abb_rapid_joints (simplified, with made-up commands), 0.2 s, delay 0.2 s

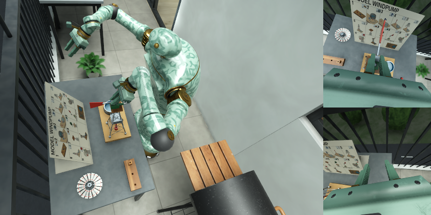R joints 111 60 -76 118 -136 87 21, 599 -233 318, 69 18 -70, 25 -97 0, 43. L joints 135 48 -81 138 -128 116 51, 438 159 347, 58 -3 -81, -3 -100 2, 13. Torso joints 197. Base. Camera 538 671 1144, -34 -44 -83, -92 33 20
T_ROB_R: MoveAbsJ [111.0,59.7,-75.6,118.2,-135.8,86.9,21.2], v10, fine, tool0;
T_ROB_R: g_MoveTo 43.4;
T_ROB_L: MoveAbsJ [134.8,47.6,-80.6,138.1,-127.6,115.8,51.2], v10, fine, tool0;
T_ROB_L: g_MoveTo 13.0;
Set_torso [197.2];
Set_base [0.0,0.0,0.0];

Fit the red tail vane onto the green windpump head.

T_ROB_L: MoveAbsJ [133.7,47.9,-81.2,139.3,-128.8,115.2,52.4], v30, fine, tool0;
T_ROB_L: g_MoveTo 0.0;
